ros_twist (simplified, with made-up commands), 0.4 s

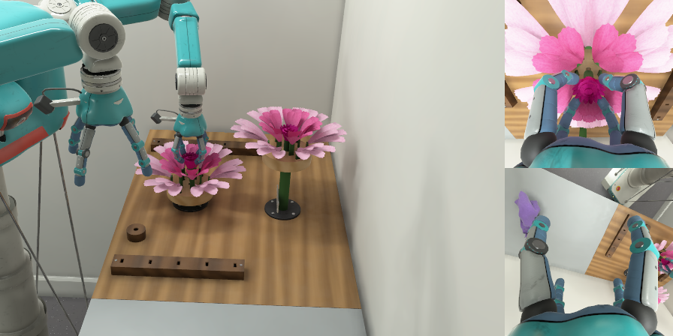R 512 -152 447, 0 0 -100, 0 100 0, 126, tips 0 -73 123, 72 0 123, 0 72 123, -72 0 123. L 357 359 149, -3 1 -100, -94 34 3, 43, tips 0 28 123, 28 0 123, 0 -28 123, -28 0 123. Base. Camera 1065 -817 946, -35 78 -52, 90 43 4

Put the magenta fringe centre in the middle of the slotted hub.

right_twist: {linear: {x: 0.000, y: 0.000, z: 0.000}, angular: {x: 0.00, y: 0.00, z: 0.00}}
right_gripper: {position: 0.126}
right_thumb: {thumb_x: 0.000, thumb_y: 0.000, thumb_z: 0.000}
right_index: {index_x: 0.000, index_y: 0.000, index_z: 0.000}
right_middle: {middle_x: 0.000, middle_y: 0.000, middle_z: 0.000}
right_ring: {ring_x: 0.000, ring_y: 0.000, ring_z: 0.000}
left_twist: {linear: {x: -0.003, y: -0.001, z: -0.022}, angular: {x: 0.00, y: 0.01, z: 0.00}}
left_gripper: {position: 0.028}
left_thumb: {thumb_x: 0.000, thumb_y: 0.000, thumb_z: 0.000}
left_index: {index_x: 0.000, index_y: 0.000, index_z: 0.000}
left_middle: {middle_x: 0.000, middle_y: 0.000, middle_z: 0.000}
left_ring: {ring_x: 0.000, ring_y: 0.000, ring_z: 0.000}
cmd_vel: {linear: {x: 0.000, y: 0.000}, angular: {z: 0.000}}
